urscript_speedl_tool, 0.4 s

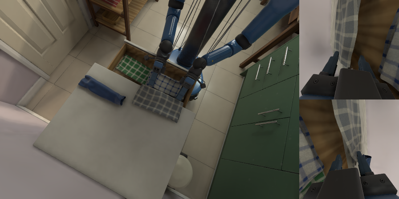R 72 733 328, -34 37 -86, -14 -93 -34, 44. L 232 742 246, -48 38 -79, 19 93 32, 58. Base. Camera 1521, 8 95 30, 100 -8 0

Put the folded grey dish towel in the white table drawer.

speedl(in_tool([-0.001, 0.010, 0.018, 0.00, 0.00, 0.00]), a=5) # right
rq_move(135) # right
speedl(in_tool([-0.003, -0.007, 0.023, 0.00, 0.00, 0.00]), a=5) # left
rq_move(98) # left
set_base([0.000, 0.000, 0.000])
